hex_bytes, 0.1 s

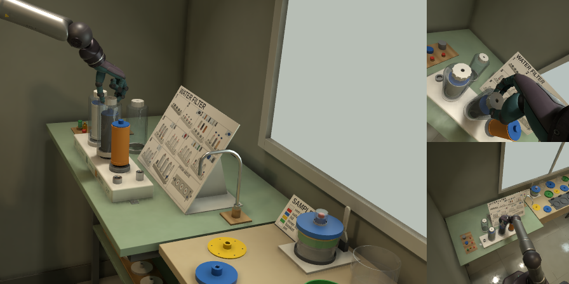R -290 499 1655, -1 100 0, 78 1 62, 34, tips 14 23 124, 23 71 125, 6 72 125, -10 43 56, -22 42 51. Base. Camera 744, 3 35 94, 100 -8 0

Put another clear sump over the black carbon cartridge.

8008038067FF7FFA48CD5800800800800800800800800800800800800800800800800800800
